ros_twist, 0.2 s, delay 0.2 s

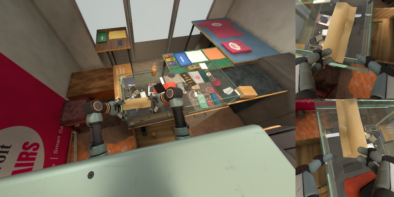R 448 -93 362, 25 50 -83, 97 -14 20, 59, tips 0 -38 137, 12 38 139, -12 38 139. L 449 91 363, 27 -52 -81, -96 -16 -22, 58, tips 0 38 137, 12 -38 139, -12 -38 139. Base. Camera 120 -13 997, 51 -10 -85, -19 -98 0

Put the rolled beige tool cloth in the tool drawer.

right_twist: {linear: {x: 0.179, y: 0.004, z: 0.027}, angular: {x: -0.14, y: 0.26, z: 0.01}}
right_gripper: {position: 0.059}
right_thumb: {thumb_x: 0.000, thumb_y: 0.000, thumb_z: 0.000}
right_index: {index_x: 0.000, index_y: 0.000, index_z: 0.000}
right_middle: {middle_x: 0.000, middle_y: 0.000, middle_z: 0.000}
left_twist: {linear: {x: 0.205, y: 0.050, z: 0.021}, angular: {x: 0.36, y: 0.15, z: -0.18}}
left_gripper: {position: 0.060}
left_thumb: {thumb_x: 0.000, thumb_y: 0.000, thumb_z: 0.000}
left_index: {index_x: 0.000, index_y: 0.000, index_z: 0.000}
left_middle: {middle_x: 0.000, middle_y: 0.000, middle_z: 0.000}
cmd_vel: {linear: {x: 0.000, y: 0.000}, angular: {z: 0.00}}
